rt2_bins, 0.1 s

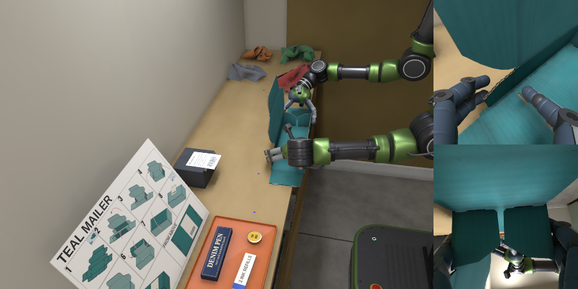R 519 -101 898, -5 84 -54, -100 -6 0, 115, tips 0 -74 145, 12 58 147, -12 58 150. L 563 127 907, 64 -51 -57, -67 -74 -9, 45, tips 0 32 146, 12 -30 146, -12 -30 146. Base. Camera 388 1133 1674, 30 -76 -58, -95 -30 -10

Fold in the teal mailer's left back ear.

0 128 128 128 128 128 128 52 128 128 128 128 128 128 128 128 128 126 128 129 120 134 136 163 128 128 128 128 128 128 128 128 128 128 128 128
